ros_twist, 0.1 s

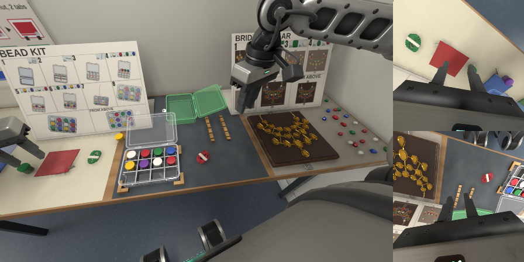R 351 -279 174, 0 0 -100, -20 98 0, 26. L 491 319 75, 0 0 -100, -7 100 0, 46. Base. Head -23 49. Camera 112 -31 430, 61 -26 -75, -39 -92 0

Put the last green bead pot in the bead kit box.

right_twist: {linear: {x: 0.000, y: 0.000, z: 0.000}, angular: {x: 0.00, y: 0.00, z: 0.00}}
right_gripper: {position: 0.026}
left_twist: {linear: {x: 0.054, y: 0.138, z: 0.000}, angular: {x: -0.03, y: 0.01, z: -0.17}}
left_gripper: {position: 0.046}
cmd_vel: {linear: {x: 0.000, y: 0.000}, angular: {z: 0.00}}
head: {pan: 0.00, tilt: 0.00}
